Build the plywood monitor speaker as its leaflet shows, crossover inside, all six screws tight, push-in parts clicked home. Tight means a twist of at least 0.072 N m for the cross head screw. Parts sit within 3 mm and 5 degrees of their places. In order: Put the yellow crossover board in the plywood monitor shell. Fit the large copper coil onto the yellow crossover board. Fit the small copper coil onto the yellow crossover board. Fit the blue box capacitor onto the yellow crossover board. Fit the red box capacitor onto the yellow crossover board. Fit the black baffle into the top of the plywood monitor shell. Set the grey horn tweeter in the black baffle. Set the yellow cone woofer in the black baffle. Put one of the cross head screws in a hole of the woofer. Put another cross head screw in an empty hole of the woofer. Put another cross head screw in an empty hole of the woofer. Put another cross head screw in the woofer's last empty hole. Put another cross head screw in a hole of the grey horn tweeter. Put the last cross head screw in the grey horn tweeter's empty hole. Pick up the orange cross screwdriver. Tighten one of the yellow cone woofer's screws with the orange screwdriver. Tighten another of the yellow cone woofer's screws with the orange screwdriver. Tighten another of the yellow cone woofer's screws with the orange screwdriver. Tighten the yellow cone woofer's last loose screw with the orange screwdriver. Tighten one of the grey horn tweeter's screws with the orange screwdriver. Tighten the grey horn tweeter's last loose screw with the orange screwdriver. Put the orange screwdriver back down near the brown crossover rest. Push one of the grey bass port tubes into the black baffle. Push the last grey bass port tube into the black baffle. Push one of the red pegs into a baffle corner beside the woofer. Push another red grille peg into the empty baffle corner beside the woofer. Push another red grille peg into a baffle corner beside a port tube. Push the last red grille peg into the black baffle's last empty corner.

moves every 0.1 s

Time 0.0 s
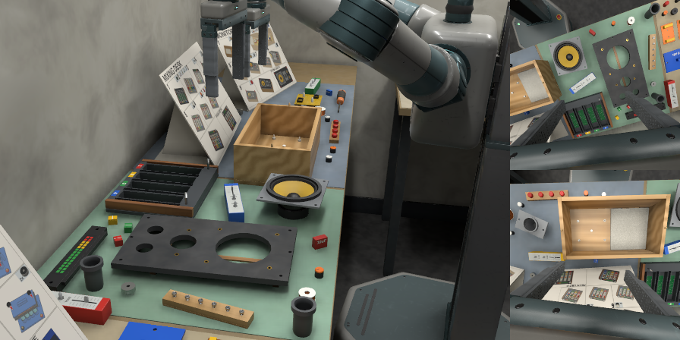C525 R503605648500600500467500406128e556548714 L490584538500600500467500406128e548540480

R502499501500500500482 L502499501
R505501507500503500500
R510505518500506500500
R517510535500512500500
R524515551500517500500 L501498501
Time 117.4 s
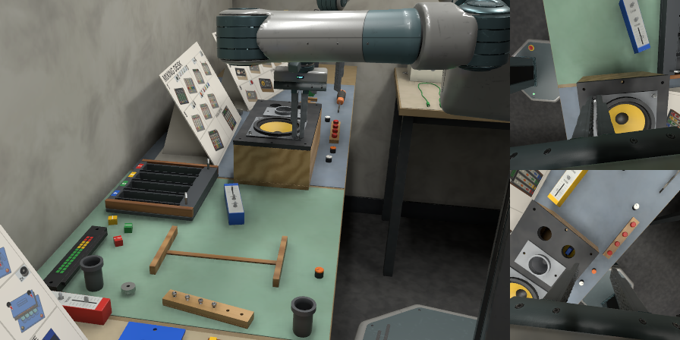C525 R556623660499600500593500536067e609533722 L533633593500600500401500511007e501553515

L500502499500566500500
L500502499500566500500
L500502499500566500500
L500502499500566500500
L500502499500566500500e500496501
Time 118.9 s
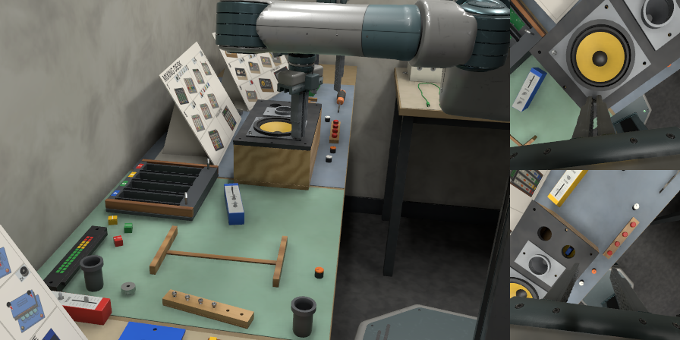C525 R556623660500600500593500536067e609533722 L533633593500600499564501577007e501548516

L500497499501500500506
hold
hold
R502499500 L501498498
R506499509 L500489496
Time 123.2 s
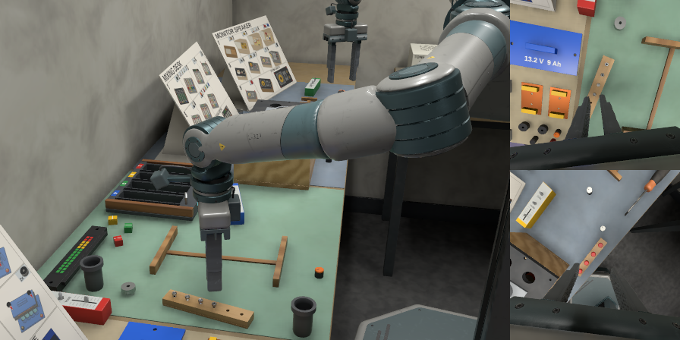C525 R572623689500600500593500536067e645540731 L489650457500600500485500599020e559554416

L501516499500499500500
L501522499e491501505
L501523499e491501504
L501520500e491501505
L501515500
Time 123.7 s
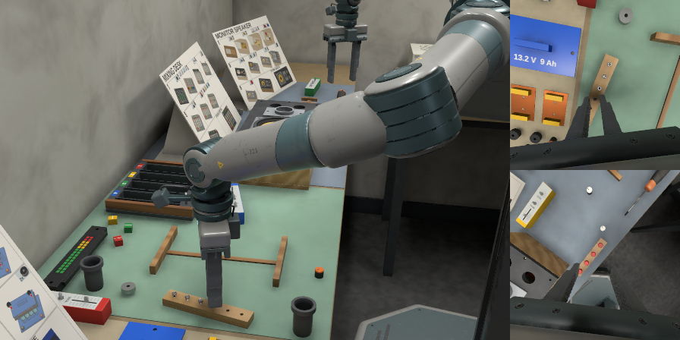C525 R572623689500600500593500536067e645540731 L489659457500600500484500599020e556555418

R501499501 L501508500
hold
hold
hold
L501499500500500500480
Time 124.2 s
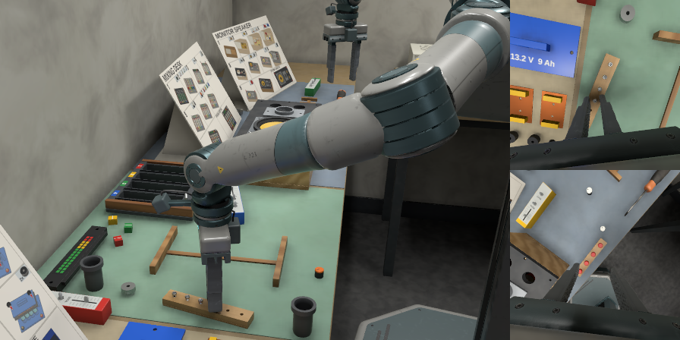C525 R572623689500600500593500536067e645540731 L489661457500600500484500599019e555555418

hold
hold
hold
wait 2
L501488500
L501475501
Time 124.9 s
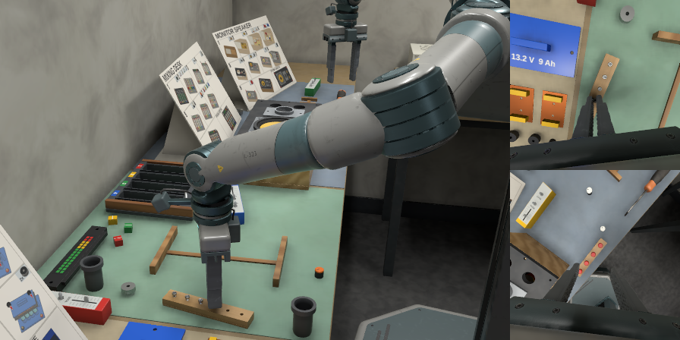C525 R572623689500600500593500536067e645540731 L489659457500600500484500599007e555555418

L502458502500499500500
L503445506500498500500
L506435515500494500500
L509432526500490500500
L514438541500484499500
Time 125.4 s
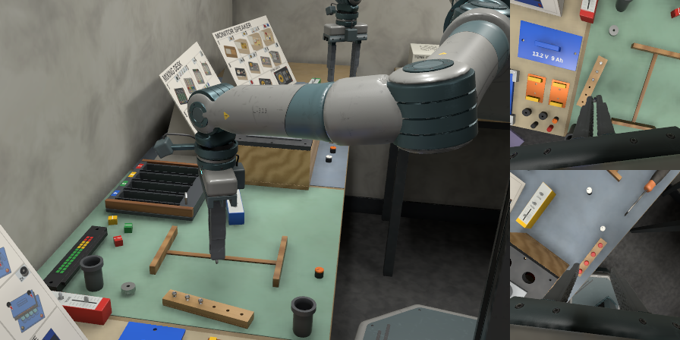C525 R572623689500600500593500536067e645540731 L491635463499600500476500597007e561552415

L519448553500479499500
L522463565500475499500
L524475572500472499500e467489521
L526487576501470499500e460488527
L526494577501470499500e455488533
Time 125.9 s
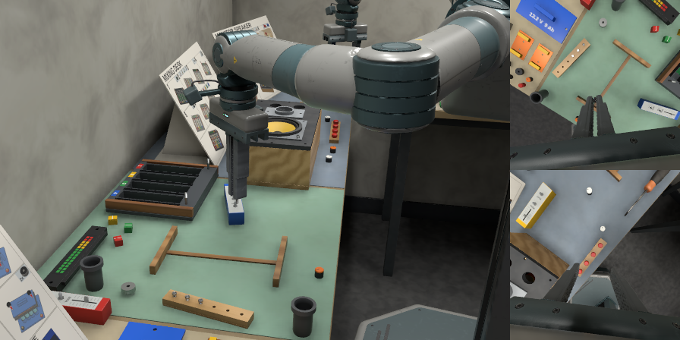C525 R572623689500600500593500536067e645539731 L499622491500600499441500581007e550548421

L527498577501470500500e453489538
L527499578501470500500e450490544
L527499578501469500500e448489553
L526499578501469499500
L526500577501469499500
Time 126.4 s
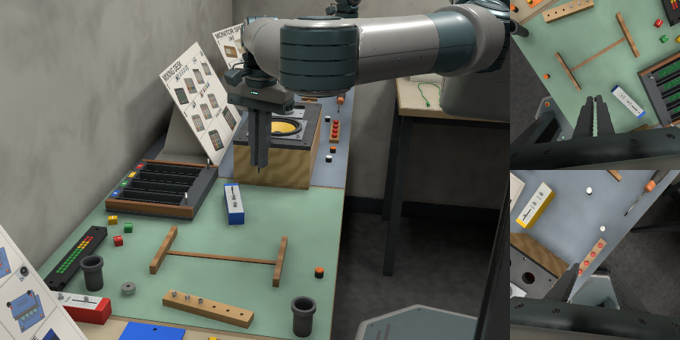C525 R572623689500600500593500536067e645540731 L508621522499600499413500550007e528543440

L526500577501470500500
L527500577501470500500
L527500577501470500500e461493580
L527499577501469500500
R501499499 L526499576501469500500
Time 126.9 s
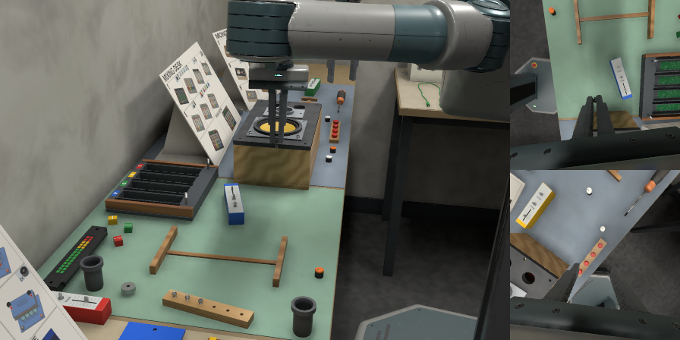C525 R572623689500600500593500536067e645540731 L518622556500600499400500507007e509541473

L526499576501469500500
L526499576501469500500
L526499576501469500500e492499586
L526500576501470500500e498499584
L526500576502470500500e504501582
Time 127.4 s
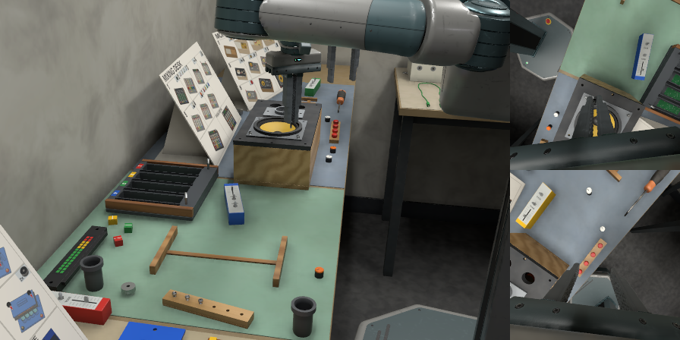C525 R572623690500600500593500536067e645540731 L528622589500600499408499462007e502540511

L526502575502470500500e509503579
L525505572502471500500
L522508566501473501500
L517512550501479501500
L511514533501486501500
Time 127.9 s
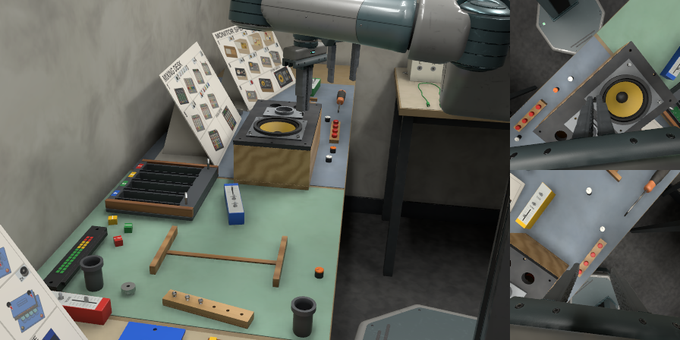C525 R572623690500600500593500536067e645540731 L538625621500600499432499426007e506542543

L506512516502493500500
L502506505501497500500
L500501500
hold
hold
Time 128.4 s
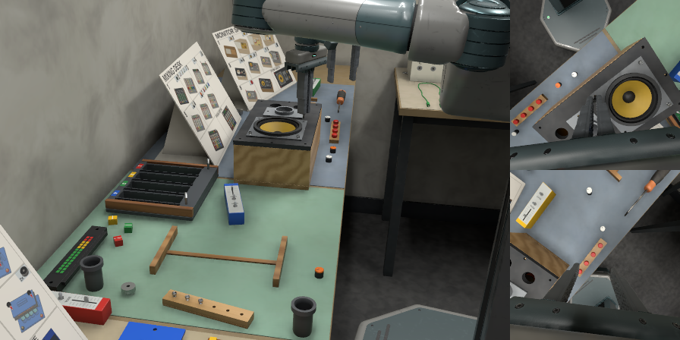C525 R572623689499600500593500536067e645540731 L538628624500600500436500424007e507545547

hold
hold
L500499497
hold
L500499497
hold
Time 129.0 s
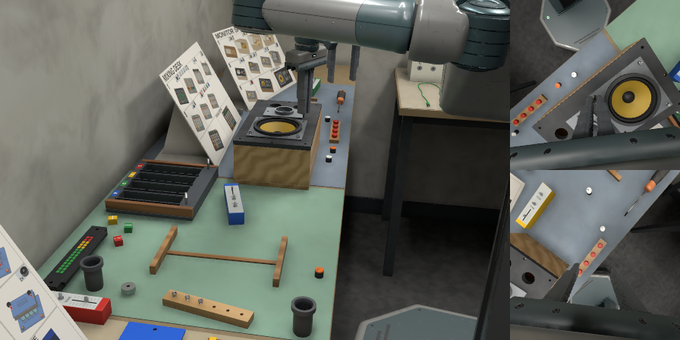C525 R572623689499600500593500536067e645540731 L538628624500600500435500424007e507545547

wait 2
L501500499
L501502499
L501504499
L500507499
L500508499
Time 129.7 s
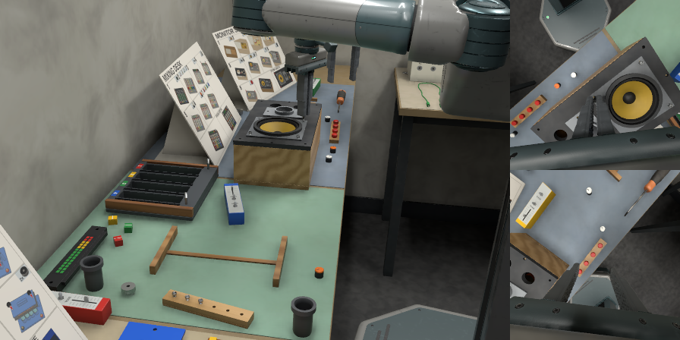C525 R572623689499600500593500536067e645540731 L538630624500600499436499424007e507546547

L500508499
hold
L501502498
hold
hold
hold
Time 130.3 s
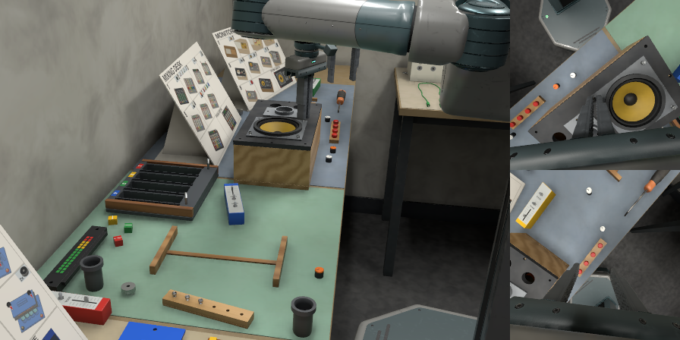C525 R572623689499600500593500536067e645540731 L538631624500600500435500424007e507547547

L500503499
L500506499501503500500
L501506499500522500500
L501503499500543500500e500500500
L500502499500558500500
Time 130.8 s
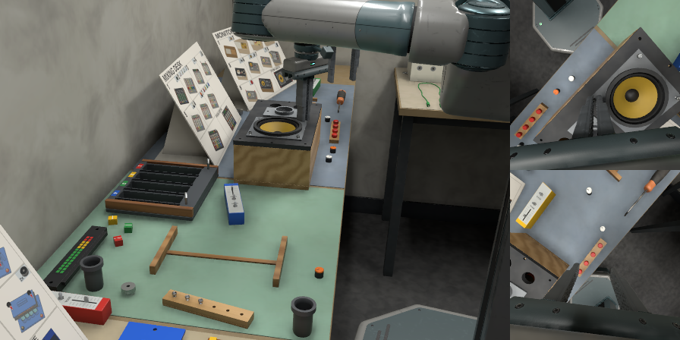C525 R572623689499600500593500536067e645540731 L538633624500600500421500439007e507548547

L500502499500564500500
L500502499500565500500
L500502499500566500500e500502501
L500502499500566500500
L500502499500566500500
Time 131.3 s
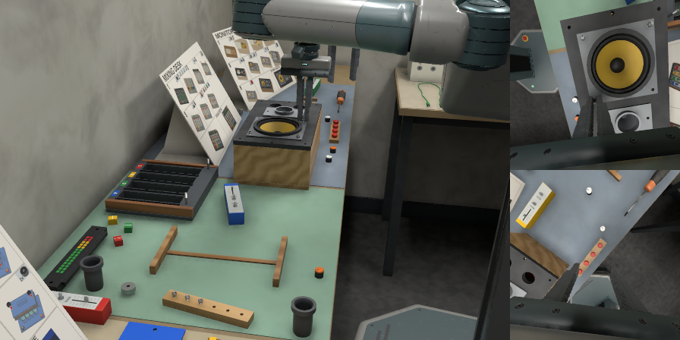C525 R572623689499600500593500536067e645539731 L539633624500600500405500530007e507548547

L500502499500566500500
L499502499501566500500e500500499
L499502499501566500500
L499502499501566501500
L499501499500566501500
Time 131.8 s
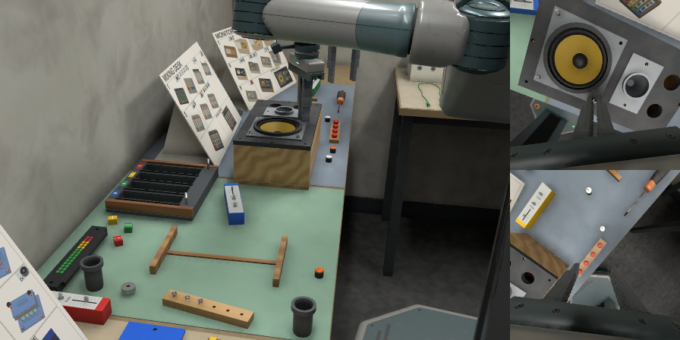C525 R572623690499600500593501536067e645541731 L539633624501600500472500596007e507548547

L499501499500566501500e501500503
L499501499500566500500
L499501500501562500500
L499499500501544500500
L499497500501524501500
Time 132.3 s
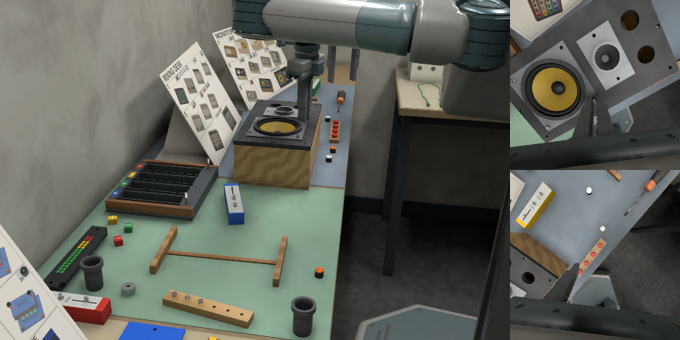C525 R572623689499600500593500536067e645540731 L539633624500600499559500581007e507548547

L499496500
hold
hold
L499496500501500500510
L499496500501500500506
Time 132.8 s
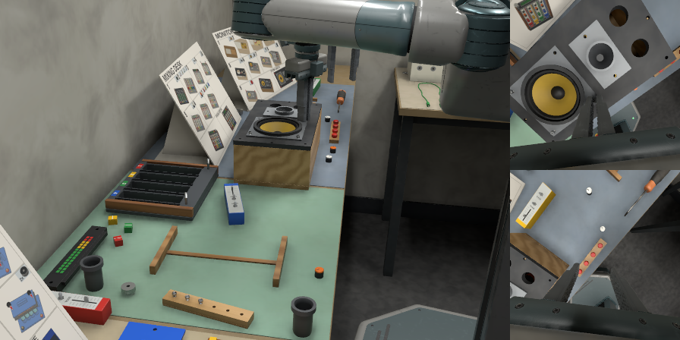C525 R572623690499600500593500536067e645540731 L538633624500600500565500576018e507548547

hold
hold
L501497498
L500489496500498501500e500490499
L498480491500496500500
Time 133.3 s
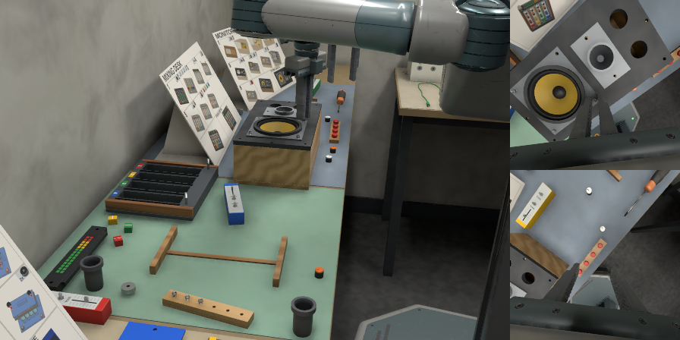C525 R572623690500600500593500536067e645540731 L538630623500600500564500577013e507547546

L491478473500488500500
L484484454500479500500
L478492437500471500500
L475498430500467500507e486495430
L474503426500466500500e490497426
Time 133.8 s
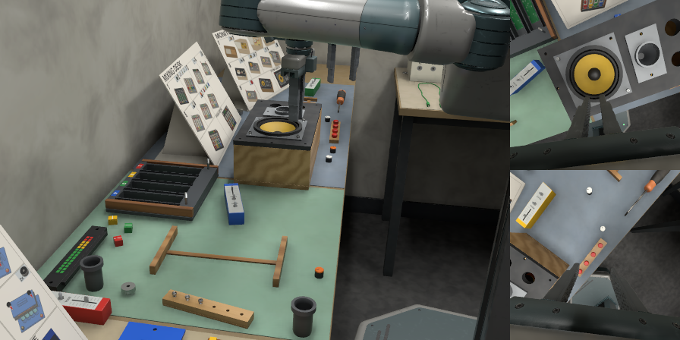C525 R572623689500600500593500536067e645540731 L531626602500600501533499594020e502542526

L474505426499466500500
L475506426499466499500
L474507426499465499500
L474508425500465500500
L474508425499465500500e514505420
